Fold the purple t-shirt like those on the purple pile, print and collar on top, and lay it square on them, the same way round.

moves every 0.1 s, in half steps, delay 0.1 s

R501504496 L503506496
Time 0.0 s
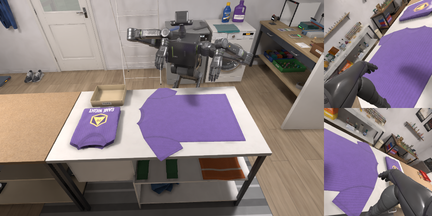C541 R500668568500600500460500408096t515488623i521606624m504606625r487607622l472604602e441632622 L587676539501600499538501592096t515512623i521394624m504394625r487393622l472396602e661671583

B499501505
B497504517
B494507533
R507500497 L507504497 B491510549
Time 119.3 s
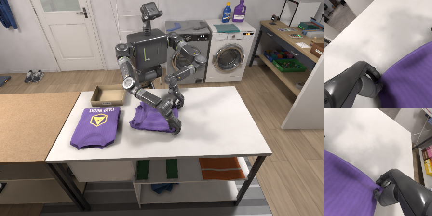C541 R512728457473596511594529485005t518541622i522561626m504561625r487554622l472556609e446674506 L521728515470595497406471515004t517459622i521440625m504441625r487445622l473444609e568670574

R483482505500500498500i498486495 L483482505
R483476505e466492487 L481478505500500498500e490478488
R480472506499500496500 L480472506501500496500m500507498
R480468506499500496500 L480468506499500496500r501501500
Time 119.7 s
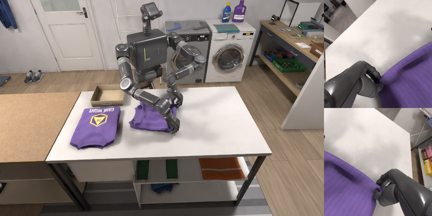C541 R509724458474596511595528485005t517541622i520561625m504560625r487554622l472556609e439673504 L518725515471596497405472515003t517459623i521440625m504441625r487445622l473444609e566667571

R480466506499500496500 L480466506499500496500i499515495
R483462505499500496500m501493497 L480464506499500496500t501480491r500502500l500501500e487464483
R483460505499500494500 L480462506499500494500m501507497e488446479
R482458507500500492500 L483460505500500492500e486436479
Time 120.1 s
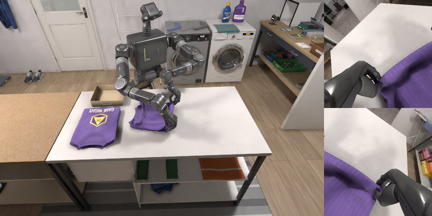C541 R505718459476597510596525484004t517541622i520561625m504560625r487554622l472556609e433673503 L514718516474596497404475515003t517459623i521440626m504442625r488446622l473444609e565664569

R480460506500502492500 L485460505500502492500l500501500e485436481
R481458505500502492500 L487456504500502492500e485432485
R480460506500504492500 L489460506500504492500e484434487
R482458507498504491500 L491460504498504489500i500515494e485442491
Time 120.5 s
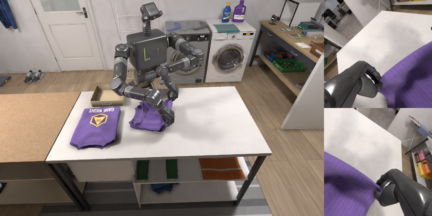C541 R502710459482598510597519483004t517541622i520561625m504560625r487554622l472556609e426672502 L511710517479598496403480516003t517459623i520440626m504442625r487447622l472446609e561651566

R482460507498506489500t501518492i500485495 L493462505498506489500e485444493
R483460505498506489500 L495460503498506489500e483440495
R485466505498506489500 L497466504498506489500e484446497
R487468506498506489500 L497468504498506489500e486450499
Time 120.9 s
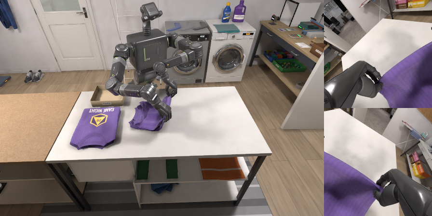C541 R498700460490599509597511479004t517541622i520560626m504560625r487554622l472556609e417671502 L510700517487599495403488521003t518460623i522441626m504442625r487447622l472446609e557638564

R489472506500506492500 L501474504498506491500e486450501
R491478506499504494500 L502478502499504494500e486456501
R495486503499502496500 L502486502499502496500e493472503
hold
